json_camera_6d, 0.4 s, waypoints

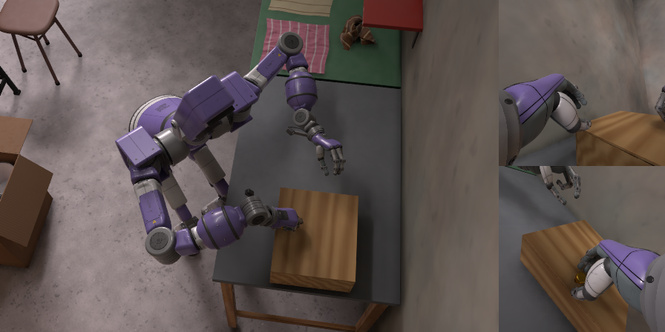R 115 199 1792, 1 50 87, 98 -19 9, 42, tips 15 18 124, 24 75 125, 6 76 125, -10 40 64. L 280 18 1842, 15 99 0, -62 10 78, 30, tips 15 -24 124, 23 -69 126, 6 -70 125, -10 -40 66. Base. Camera 2583, -1 -49 -87
{"right": {"position": [0.115, 0.199, 1.792], "rotation": [-0.208, -0.846, 0.490, 0.978, -0.186, 0.094], "gripper": 0.042, "thumb": [0.015, 0.018, 0.124], "index": [0.024, 0.075, 0.125], "middle": [0.006, 0.076, 0.125], "ring": [-0.010, 0.040, 0.064]}, "left": {"position": [0.280, 0.018, 1.842], "rotation": [-0.770, 0.116, -0.627, -0.620, 0.096, 0.779], "gripper": 0.030, "thumb": [0.015, -0.024, 0.124], "index": [0.023, -0.069, 0.126], "middle": [0.006, -0.070, 0.125], "ring": [-0.010, -0.040, 0.066]}, "base": [0.000, 0.000, 0.000]}

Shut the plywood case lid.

{"right": {"position": [0.115, 0.197, 1.788], "rotation": [-0.207, -0.846, 0.491, 0.978, -0.186, 0.093], "gripper": 0.054, "thumb": [0.015, 0.009, 0.124], "index": [0.024, 0.084, 0.125], "middle": [0.006, 0.084, 0.125], "ring": [-0.010, 0.040, 0.066]}, "left": {"position": [0.280, 0.018, 1.842], "rotation": [-0.770, 0.116, -0.627, -0.620, 0.096, 0.779], "gripper": 0.042, "thumb": [0.015, -0.016, 0.124], "index": [0.023, -0.078, 0.126], "middle": [0.006, -0.078, 0.125], "ring": [-0.010, -0.040, 0.066]}, "base": [0.000, 0.000, 0.000]}
